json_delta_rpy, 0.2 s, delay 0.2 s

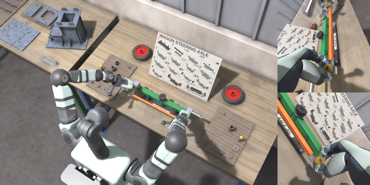R 485 -183 116, 5 1 -100, 98 18 5, 20, tips 13 22 104, 20 54 105, 4 54 105, -8 36 47. L 487 178 117, 3 1 -100, -58 81 -1, 20, tips 12 -22 104, 21 -54 106, 5 -54 105, -8 -36 47. Base. Camera -189 -553 1743, 37 36 -86, 55 -83 -11

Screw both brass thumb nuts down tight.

{"right": {"position": {"x": -0.3, "y": 0.5, "z": -0.3}, "rotation": {"roll": 1.0, "pitch": 0.6, "yaw": -21.0}, "grip": 0.06}, "left": {"position": {"x": -0.1, "y": 0.3, "z": -0.2}, "rotation": {"roll": 0.8, "pitch": 0.2, "yaw": -23.7}, "grip": 0.06, "thumb": {"thumb_x": 1.2, "thumb_y": 0.6, "thumb_z": -0.1}, "index": {"index_x": -0.1, "index_y": -1.0, "index_z": 0.0}}}
